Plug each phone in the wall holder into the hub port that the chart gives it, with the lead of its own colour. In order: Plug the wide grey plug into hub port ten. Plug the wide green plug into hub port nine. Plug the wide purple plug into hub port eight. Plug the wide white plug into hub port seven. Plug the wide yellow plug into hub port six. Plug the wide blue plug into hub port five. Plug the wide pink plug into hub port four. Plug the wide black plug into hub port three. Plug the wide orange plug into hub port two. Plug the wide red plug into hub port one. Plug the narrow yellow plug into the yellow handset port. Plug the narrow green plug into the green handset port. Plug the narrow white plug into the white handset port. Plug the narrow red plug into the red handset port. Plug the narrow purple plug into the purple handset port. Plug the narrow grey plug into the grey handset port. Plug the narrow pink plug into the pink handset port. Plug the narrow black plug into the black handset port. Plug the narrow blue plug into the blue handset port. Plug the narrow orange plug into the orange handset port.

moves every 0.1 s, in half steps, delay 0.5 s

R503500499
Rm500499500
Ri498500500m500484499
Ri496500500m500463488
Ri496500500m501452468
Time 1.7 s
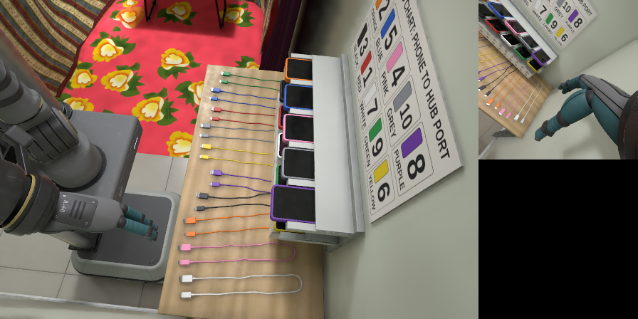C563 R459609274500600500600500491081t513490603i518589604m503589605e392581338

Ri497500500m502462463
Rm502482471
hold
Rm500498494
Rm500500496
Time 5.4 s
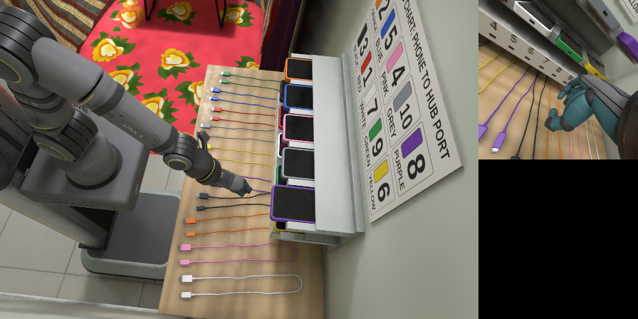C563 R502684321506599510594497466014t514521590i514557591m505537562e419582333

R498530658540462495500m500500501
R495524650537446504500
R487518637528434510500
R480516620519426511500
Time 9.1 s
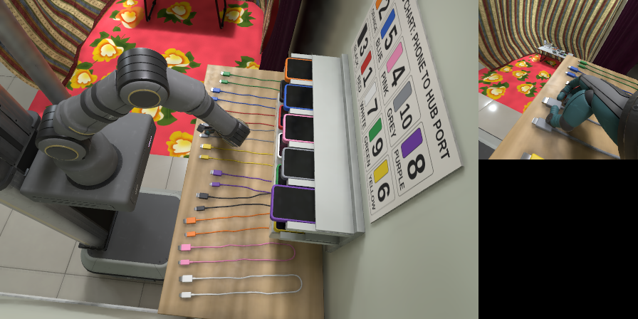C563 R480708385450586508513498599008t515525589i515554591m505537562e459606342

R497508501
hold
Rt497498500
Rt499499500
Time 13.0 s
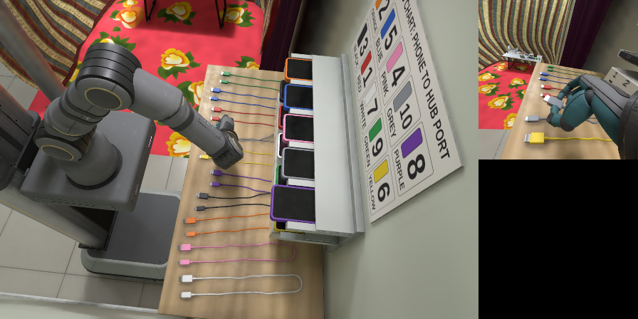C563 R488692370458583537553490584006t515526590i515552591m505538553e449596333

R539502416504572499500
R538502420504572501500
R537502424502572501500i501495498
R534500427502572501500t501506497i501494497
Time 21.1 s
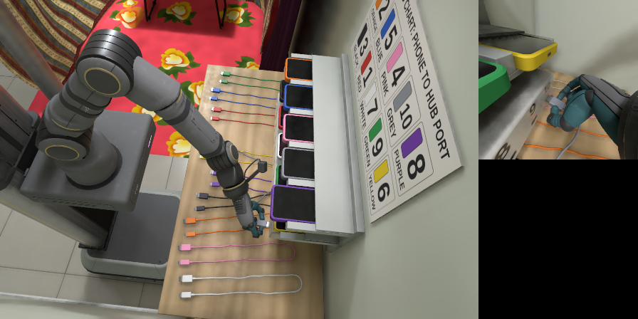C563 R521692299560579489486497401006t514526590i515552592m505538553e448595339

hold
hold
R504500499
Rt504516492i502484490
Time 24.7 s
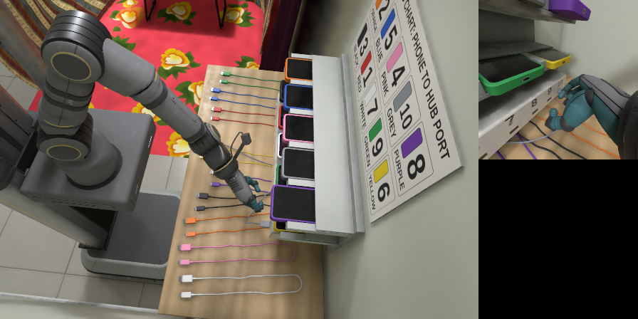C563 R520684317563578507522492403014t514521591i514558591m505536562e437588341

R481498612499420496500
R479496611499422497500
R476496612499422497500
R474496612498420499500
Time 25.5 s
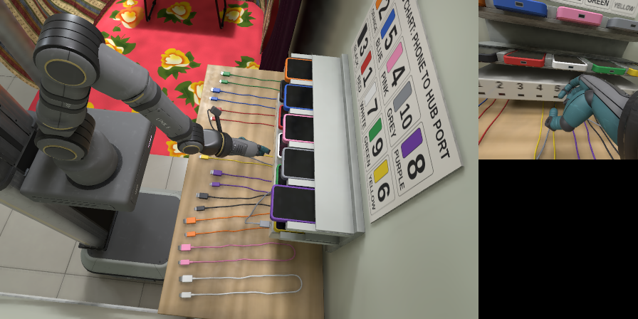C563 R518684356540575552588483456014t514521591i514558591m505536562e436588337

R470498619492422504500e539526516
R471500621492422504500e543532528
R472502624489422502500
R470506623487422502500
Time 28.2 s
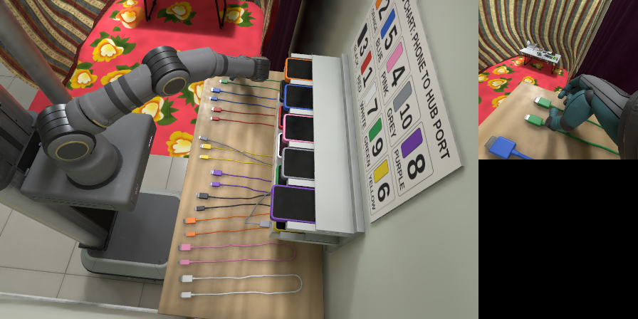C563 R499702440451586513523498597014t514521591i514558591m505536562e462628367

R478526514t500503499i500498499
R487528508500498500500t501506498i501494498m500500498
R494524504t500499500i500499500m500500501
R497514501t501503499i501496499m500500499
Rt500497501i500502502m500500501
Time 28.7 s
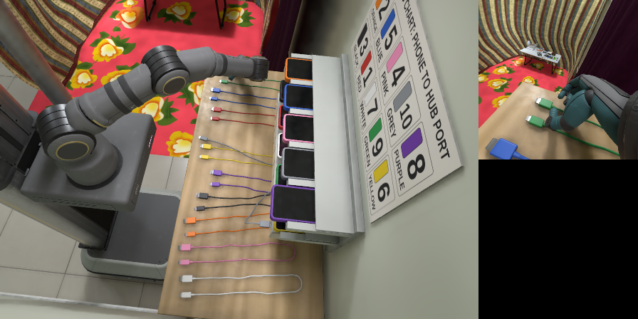C563 R498703441451586513523498597013t514522591i514557591m505536562e461628368

R499506502
R501506504t498496502
R500508506t498496503i499501500
R499510508
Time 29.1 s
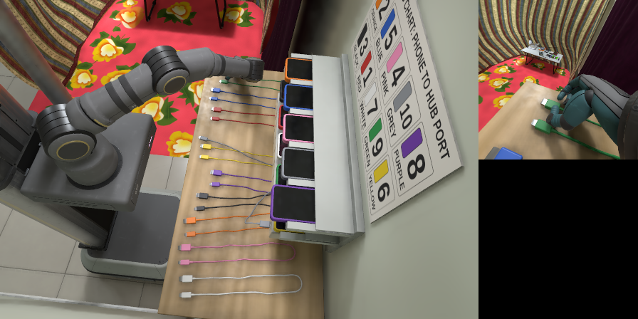C563 R495707443451586512522498598006t515526589i515553590m505536561e461630369

R499510508
R499512510t497498503
R497514508
Rt496499503
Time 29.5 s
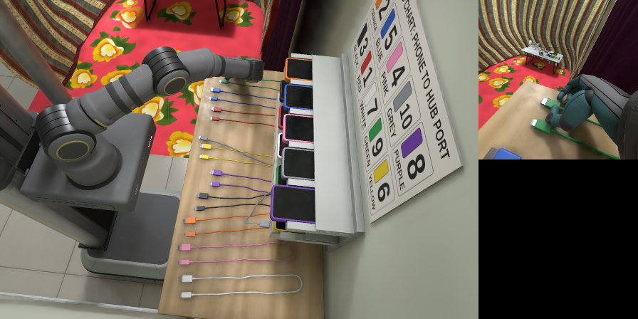C563 R495708444451586512522498598008t516525588i515554592m505536562e461631370

hold
R496516501t495499503
hold
Rt494499504
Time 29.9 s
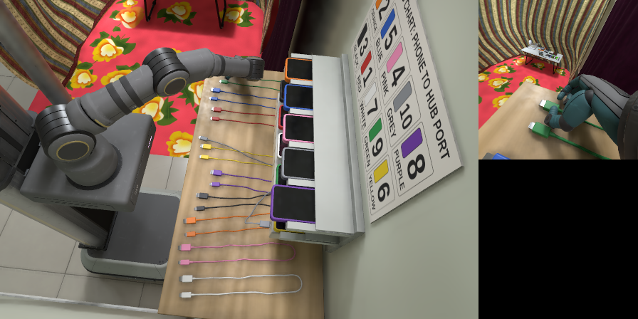C563 R495708445451586512522498598010t516523589i515555592m505536562e461632370

hold
Rt493499504
Rt493498504
hold
R497512501t498504502i501495500
R497502501t499504501
R497498501
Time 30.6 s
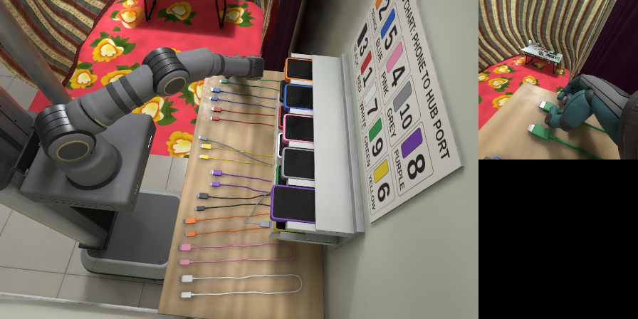C563 R495707445451587512522499598009t516524590i515555592m505536562e461632371

Ri501495500
R498502499t499502500i500495500
R499512497t499502500i500495500
R501516498t499503500i500495500
R501518498t499503501i501496500
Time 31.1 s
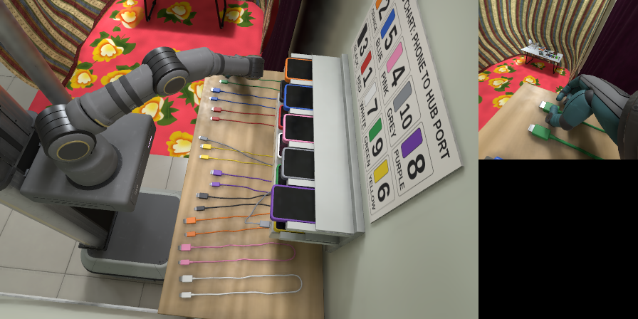C563 R495707445451587512522499598005t516526590i515551592m505536562e461632371

Rt498503501
hold
Rt497502502
hold
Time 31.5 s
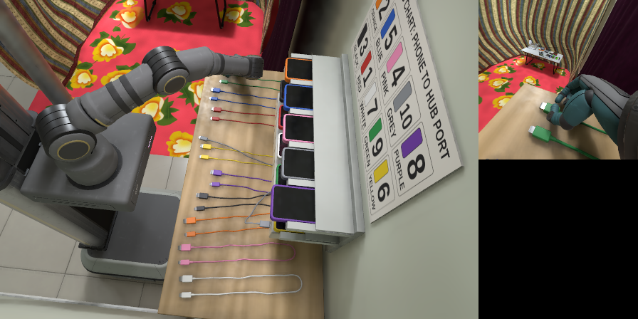C563 R495707445451586512522498598000t516529590i516546592m505536562e461631371

Rt497501502
Rt497502502
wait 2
Rt496501502
Rt496501502
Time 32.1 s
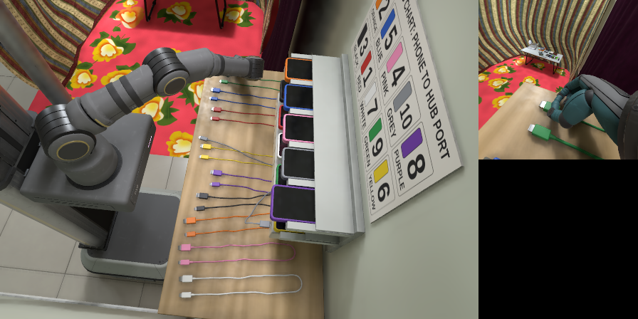C563 R495708445451586512522498598000t518533589i516543592m505536562e461632371

R498510499
R498508499t496502502
R498504499
R498498499t497498501i500498498e504496493
R498490499t498502499i501494496m500500499
R500482500t499506496i502490493m500500497
R501474498t500510494i502488492
R501472498m500500497
R501480498m500500497
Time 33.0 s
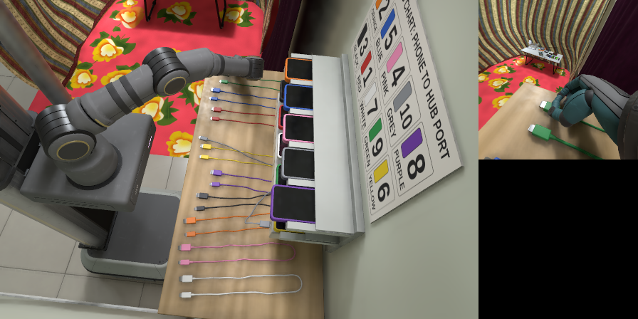C563 R495708445451586512522498598000t518535590i516544593m505536562e461632371

hold
Rm500500497
hold
Rm500500497
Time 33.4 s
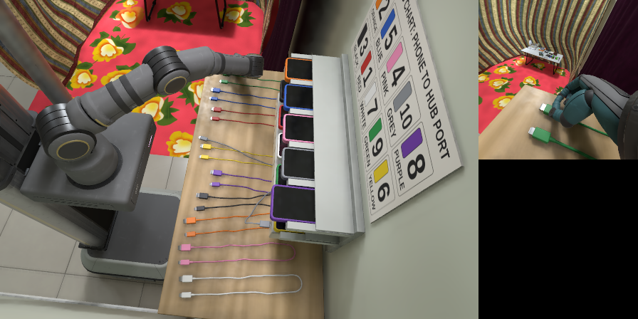C563 R495706446451586512522499598000t516535590i516543591m506536560e461630370

hold
hold
R510484484500500494500t500508495i502491494
R518474472500500487500t499500499i500501498m500500503
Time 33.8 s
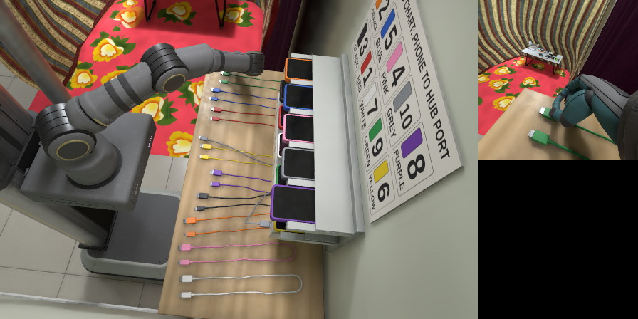C563 R495703445451586512522499598000t516535590i516542591m506537556e461628370

R520480467499500485500t498490501i498512500m500500507
R517500470498500487500t498486501i498515500
R509510480
R506508489
Rm500500502
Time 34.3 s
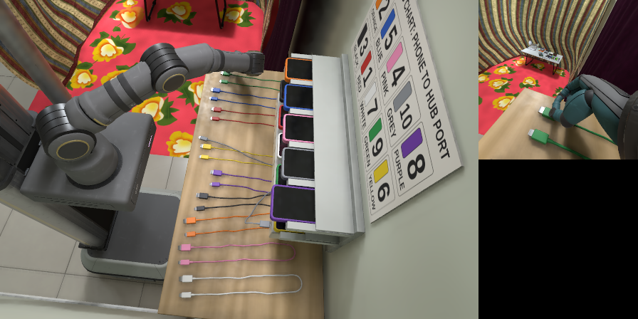C563 R496702445452587512522498598000t516535590i516542592m506536554e461628369

Ri500501500
hold
hold
R491504508t500501500i500499500
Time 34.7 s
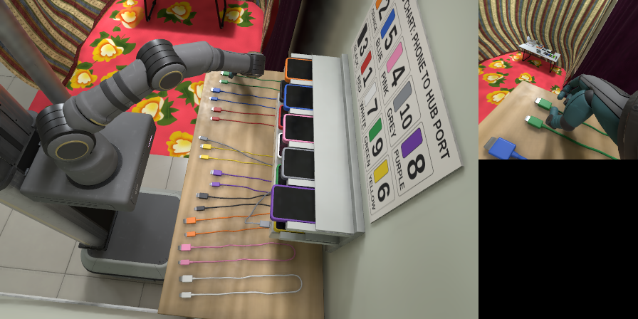C563 R498702440459590511522498598011t514522590i514556591m506536561e460623367

R481512517500498500500t501505498i501495498m500500499
R479522518t500501500i500499500m499500500
R485528514t501505498i501495498m500500499
R492528506t500500501i500500501m500500501
R495522502t500502500i500497500m500501500
R497514501t500499501i499502501m500500501
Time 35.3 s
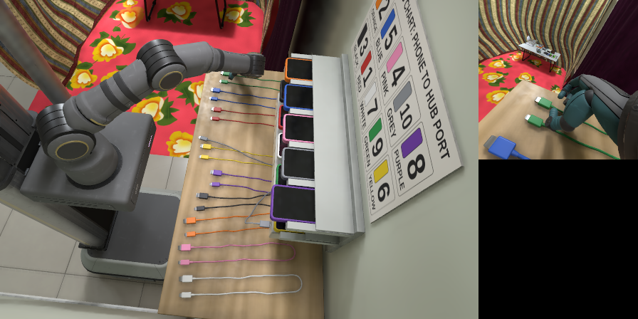C563 R498702441459590511522498598013t514521591i514557591m506536562e460623367

hold
hold
Rt500499500
hold
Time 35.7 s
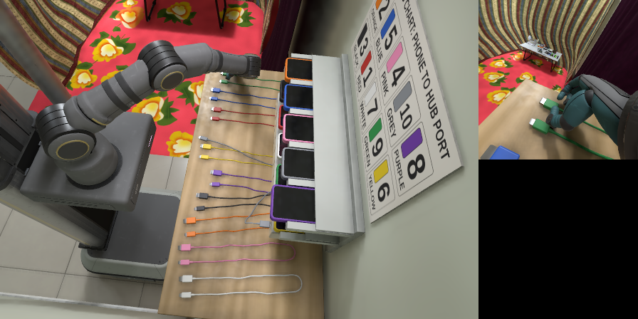C563 R495707443459590511521498598008t514525590i515554591m505536562e460626369

Rt500499500
hold
Rt500499501
hold
Rt500499501
Rt500504500i500495500
R501496498t500505500
hold
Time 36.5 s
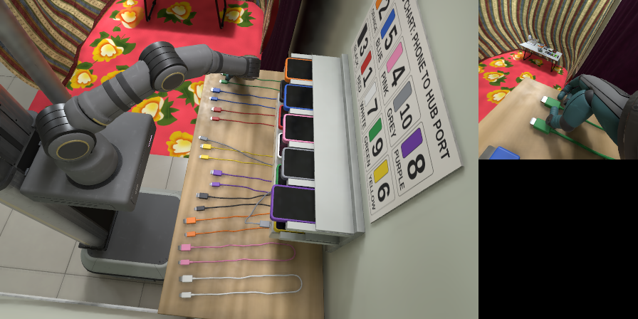C563 R495708443459590511521498598010t515524591i514556591m505536563e460627369

Rt500501500i500497500
R499498502t500500499i500498499m500500499
R500500506t500501498i501497498m500500497
R501504509t500502498i500497498
R500508506m500500497
R501510503i500498500m500500497
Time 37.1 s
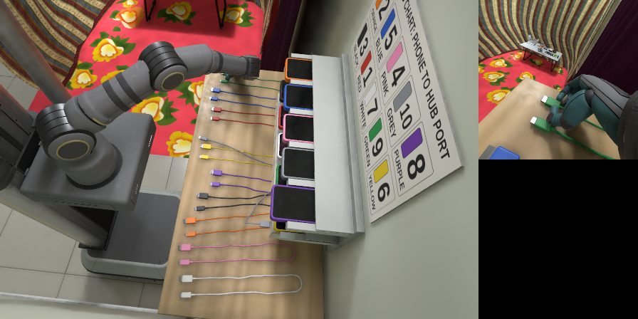C563 R495708443459590511521498598005t515527591i515552592m505536563e460627369

R500510500t500502500
hold
hold
Rt500503499m500501499
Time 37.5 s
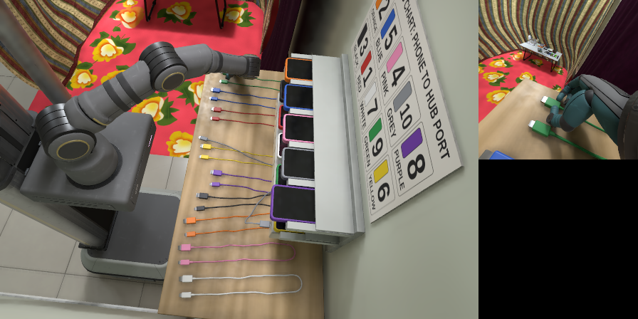C563 R495708444459590511521498598006t515525590i515551591m505536560e460627370

hold
Ri501497499
Rm500500499
hold
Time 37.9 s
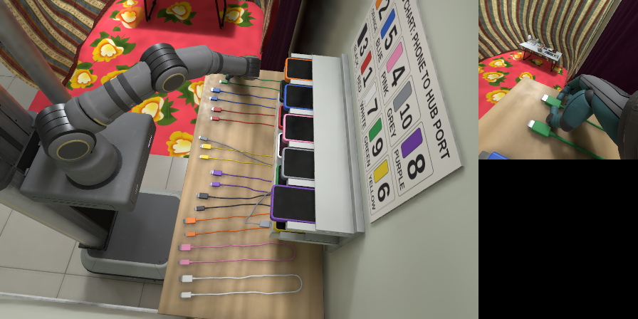C563 R496709445459590511521498598006t515525590i515551591m505536557e460629370

hold
Rt500507498i500495498
Rt500511496i501491495
R499498497t501512495i502490494m500500498
R501496498i502489494
R500492500t501512495
R500486500t500509497i501492496m500501498
R501478498t500506498i501495498
R501474498
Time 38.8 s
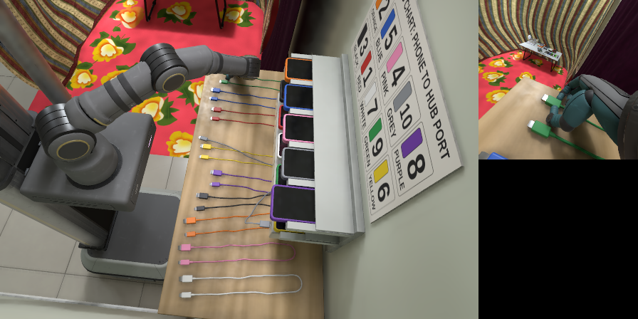C563 R495709445459590511521498598006t515525590i515551591m505537556e460629370

R501472498
R499474497
R499480497
hold
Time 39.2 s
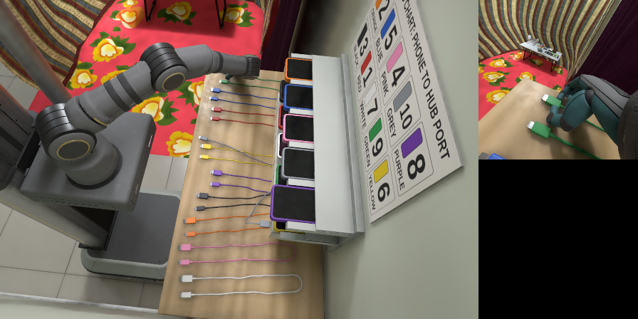C563 R495709445459590511521498598006t515526590i515551592m505537554e460628370

hold
hold
hold
R504476493
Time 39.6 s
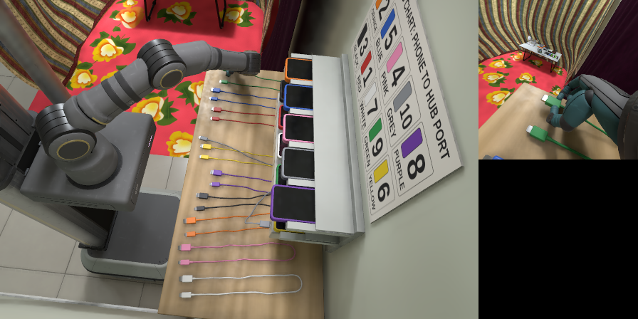C563 R495705445459590511521498598006t515526591i515551592m505538553e459626370

R508456488502504501500
R517438476508518503500e495448465
R521438465513536505500e494430445
R525442452517552506500e491420427
R526448443520560505500
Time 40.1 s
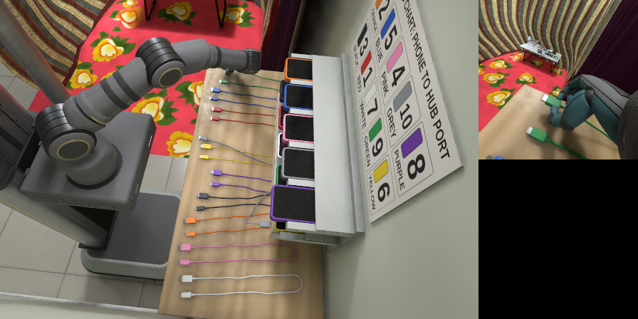C563 R495703445459590511521498598006t515526591i515551592m505538553e459625370

R526458437520564505500
R524466436520564503500
R520476437518558502500
R516482442515552499500
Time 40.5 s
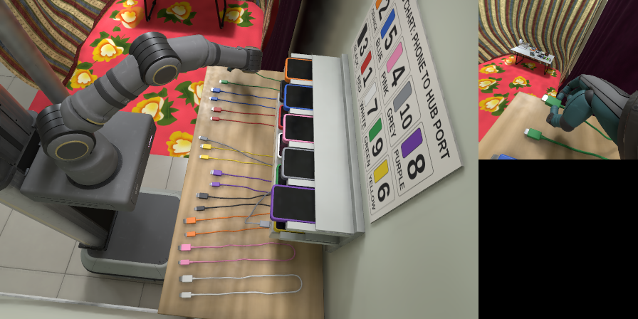C563 R498694441460589520533493594006t515526591i515551592m505538553e458618365

R512486447513546498500
R510488453511544498500
R508490452511542498500
R511490451511544498500
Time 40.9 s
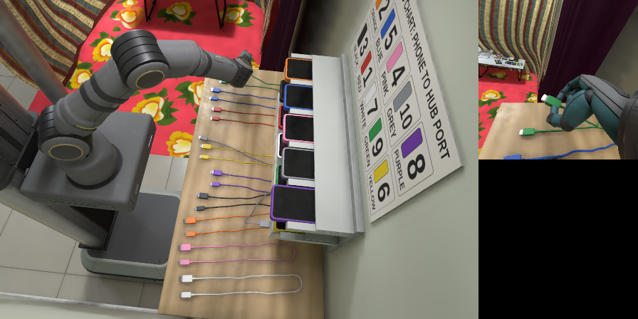C563 R502687432470585544564484575006t515526591i515551592m505538553e456605352

R511490444514548496500
R513490437515556494500
R514490429513562492500i501493496
R515492420513566492500t501508497i501492496
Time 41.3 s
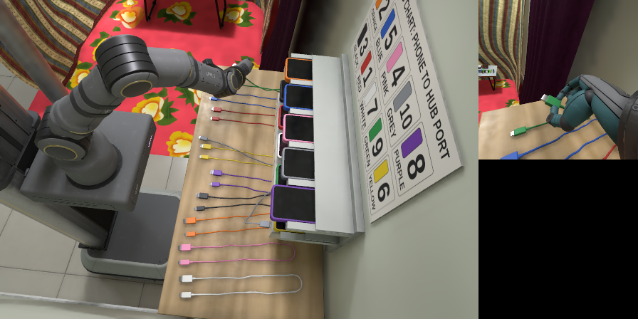C563 R505685424484581557581478554006t515526591i515551592m505538553e453600342

R515492414511570491500t502509496i502491495
R515494412510570491500t501510496i502490495
R514494410508572490500t501511495i502489494
R515496408507572492500t501512495
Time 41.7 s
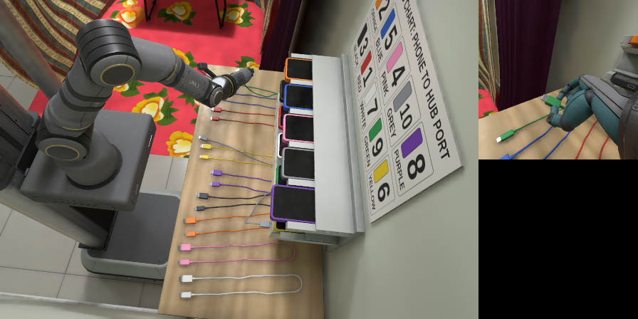C563 R507683416503576564592473528006t515526591i515551592m505538553e447595344

R514496403506572494500
R513498401506572496500
R514498397505572498500
R516498393504572499500
